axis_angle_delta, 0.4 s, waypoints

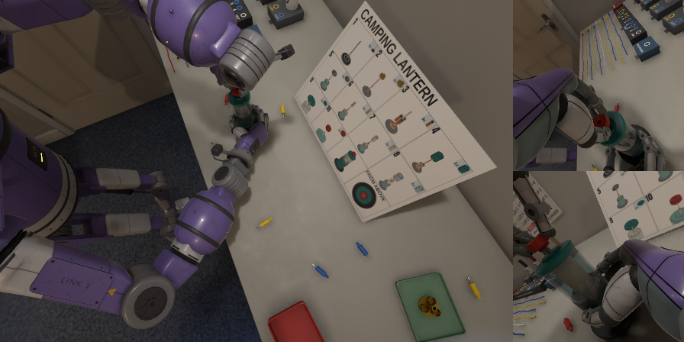R 521 -5 53, -1 95 -33, 100 1 0, 49, tips 16 14 124, 25 78 126, 6 78 125, -10 43 56. L 520 1 166, 0 1 -100, 22 -97 -1, 18, tips 16 -30 124, 24 -63 125, 6 -64 125, -10 -43 55. Base. Camera 457 -393 681, 5 32 -94, 93 -37 -8

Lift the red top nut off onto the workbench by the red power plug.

right position: 0.0 0.0 -0.2; rotation: -0.59 0.80 -0.07 0.3; gripper: 3.4; thumb: -0.1 2.8 -0.6; index: -0.2 -1.4 -0.2; middle: 0.0 -1.4 -0.3; ring: 0.0 -0.1 0.1
left position: 0.2 0.1 0.4; rotation: -0.07 -0.09 -0.99 0.6; gripper: 0.3; thumb: -0.1 -1.3 -0.4; index: -0.1 0.6 -0.2; middle: 0.0 0.7 -0.3; ring: 0.0 0.1 0.1
base: 0.0 0.0 0.0
